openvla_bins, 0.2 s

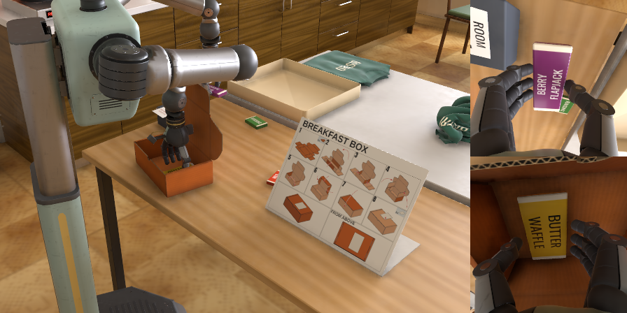R -186 25 1847, 1 86 51, -52 -43 74, 75, tips 0 -51 145, 23 41 146, 0 42 146, -23 42 146. L -94 -271 2185, 0 86 51, 65 -38 65, 45, tips 0 33 145, 23 -30 147, 0 -30 146, -23 -31 147. Base. Camera 1011, 0 -86 -51

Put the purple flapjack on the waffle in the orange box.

130 98 108 128 128 128 181 128 126 128 128 134 128 128 133 128 128 133 128 93 138 109 127 102 113 62 128 128 128 128 128 128 128 128 128 128 128 128 128 128 128
